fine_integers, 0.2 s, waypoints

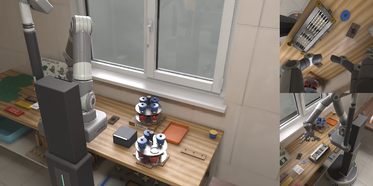R 341 312 226, 2 -3 -100, 74 67 0, 23, tips 0 -24 158, 30 122 159, 0 22 160, -30 124 157. Base. Camera -849 -876 1098, 76 44 -48, 49 -87 0
34063,31158,22590,12649,28393,-284,2297,0,-2421,15799,3034,12245,15904,0,2206,15978,-3034,12437,15735,0,0,0

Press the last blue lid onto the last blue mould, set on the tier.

33497,35050,22476,10389,29312,-117,2302,0,-2408,15804,3034,12579,15577,0,2218,15970,-3034,12473,15715,-9,0,1
